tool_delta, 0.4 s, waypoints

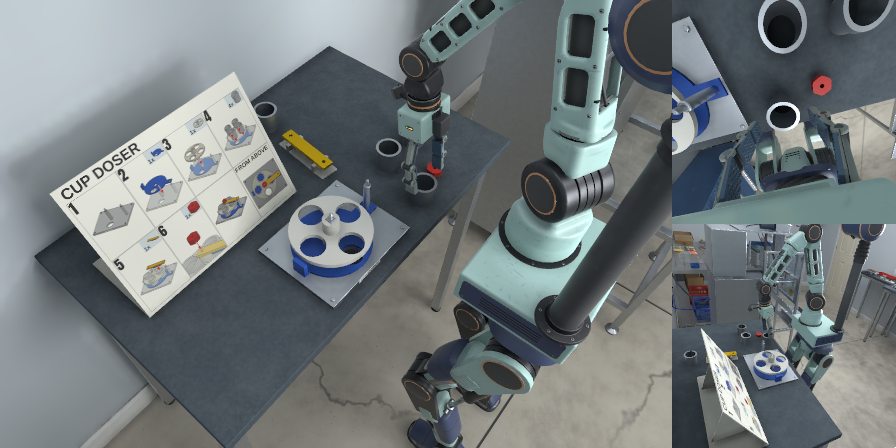R 189 873 777, 13 99 -11, 66 0 75, 83. Base. Camera 959, 0 81 59, 100 0 0

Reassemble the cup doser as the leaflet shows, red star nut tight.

R504499519500500500458
